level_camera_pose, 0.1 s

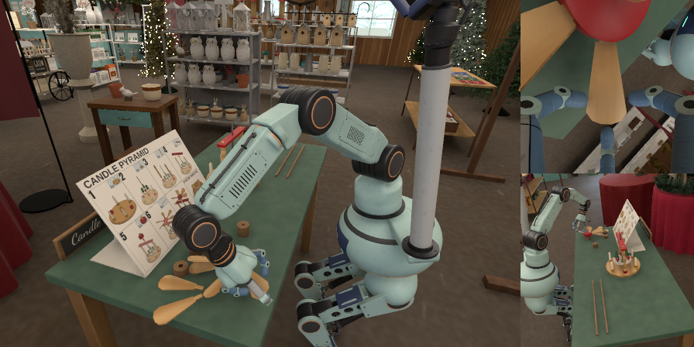R 11 568 483, 50 85 17, 86 -50 -3, 55, tips 0 -34 136, 32 18 137, -31 18 137. Base. Camera 624, 1 47 88, 100 -2 0
R503642371550585517586450497055t500500500i500500500m500500500 B500500500

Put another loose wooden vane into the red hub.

R502639370550585517586450497054t500500501i499499499m501499499
